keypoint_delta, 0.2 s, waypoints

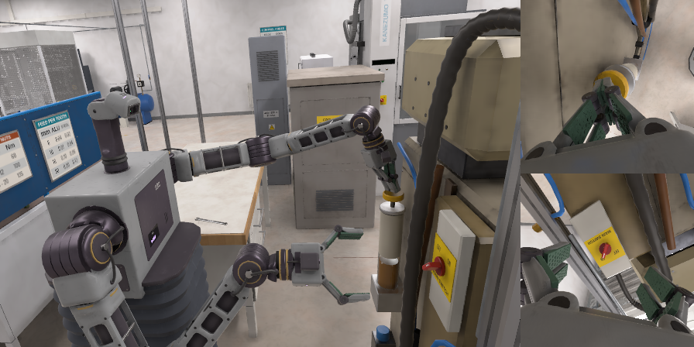R 179 438 591, 100 1 -9, 7 -71 70, 112. L 380 456 1005, 37 93 -6, -88 33 -33, 0. Camera 1729, -3 36 93, 100 8 0

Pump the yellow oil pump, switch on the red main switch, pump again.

R500500500500500500500500500 L499524500497501499505498502
